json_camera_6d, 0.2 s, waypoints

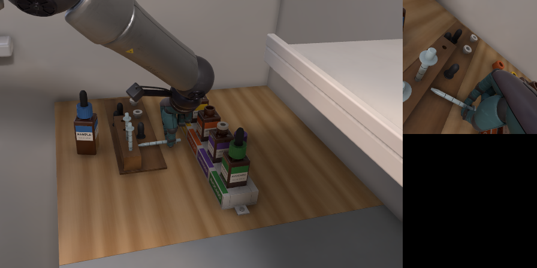R -72 12 937, -7 84 54, -26 -53 81, 0, tips 15 38 124, 16 56 125, 7 44 65, -10 42 57, -22 41 52. Base. Camera 534, 7 -84 -53
{"arm": {"position": [-0.072, 0.012, 0.937], "rotation": [-0.964, 0.083, -0.252, -0.257, -0.533, 0.806], "gripper": 0.000, "thumb": [0.015, 0.038, 0.124], "index": [0.016, 0.056, 0.125], "middle": [0.007, 0.044, 0.065], "ring": [-0.010, 0.042, 0.057], "little": [-0.022, 0.041, 0.052]}, "base": [0.000, 0.000, 0.000]}

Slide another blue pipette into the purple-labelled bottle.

{"arm": {"position": [-0.071, -0.003, 0.927], "rotation": [-0.964, 0.083, -0.252, -0.256, -0.533, 0.807], "gripper": 0.000, "thumb": [0.016, 0.044, 0.122], "index": [0.017, 0.051, 0.123], "middle": [0.007, 0.044, 0.064], "ring": [-0.011, 0.042, 0.057], "little": [-0.021, 0.040, 0.053]}, "base": [0.000, 0.000, 0.000]}
